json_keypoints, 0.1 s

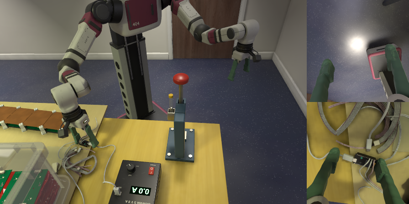R 430 -511 21, 14 2 -99, -85 -52 -13, 71. L 562 212 74, 0 0 -100, 0 -100 0, 100. Camera 1034 -563 609, -66 41 -63, 58 81 -9
{"right": {"points": [413.7, -513.5, 139.8, 468.5, -487.7, 26.8, 391.9, -534.7, 15.2]}, "left": {"points": [561.5, 212.4, 194.5, 561.5, 152.4, 74.5, 561.6, 272.4, 74.5]}}

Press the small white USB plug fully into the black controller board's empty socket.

{"right": {"points": [412.7, -514.8, 137.5, 464.5, -490.5, 24.3, 395.1, -533.3, 13.3]}, "left": {"points": [561.9, 211.7, 194.5, 561.8, 151.8, 74.5, 561.9, 271.8, 74.6]}}
